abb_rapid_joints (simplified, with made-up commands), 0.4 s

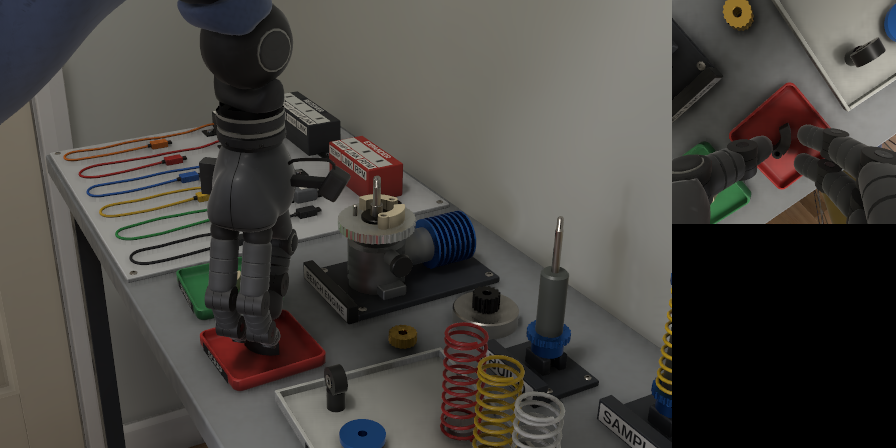R joints 133 2 -106 126 -53 26 -29, 443 168 47, 0 1 -100, -40 -92 -1, 22, tips 0 -23 177, 15 22 178, -15 21 178. Torso joints 453. Camera 421 -615 529, 11 89 -45, 99 -12 -1
MoveAbsJ [132.7,1.7,-105.8,126.2,-52.7,25.6,-29.3], v10, fine, tool0;
g_MoveTo 22.0;
Set_thumb [0.0,-22.7,176.6];
Set_index [15.2,22.3,177.9];
Set_middle [-15.2,21.1,178.4];
Set_torso [453.3];

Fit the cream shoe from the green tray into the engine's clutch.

MoveAbsJ [136.0,-1.2,-104.5,122.6,-51.0,30.0,-49.9], v150, fine, tool0;
g_MoveTo 43.5;
Set_thumb [0.0,-34.0,176.1];
Set_index [15.2,31.5,177.9];
Set_middle [-15.2,33.0,177.9];
Set_torso [454.3];
